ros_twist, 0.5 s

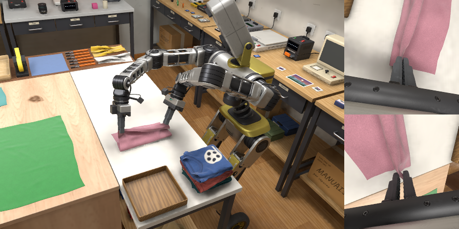R 606 -29 939, 16 32 -93, -4 95 32, 9. L 389 -22 925, 49 23 -84, 4 -97 -25, 2. Base. Camera 905 961 1767, -39 -71 -58, -89 45 5

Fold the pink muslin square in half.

right_twist: {linear: {x: 0.006, y: -0.060, z: -0.054}, angular: {x: 0.20, y: 0.06, z: 0.02}}
right_gripper: {position: 0.006}
left_twist: {linear: {x: 0.002, y: -0.043, z: -0.038}, angular: {x: 0.21, y: 0.04, z: 0.01}}
left_gripper: {position: 0.000}
cmd_vel: {linear: {x: 0.000, y: 0.000}, angular: {z: 0.000}}
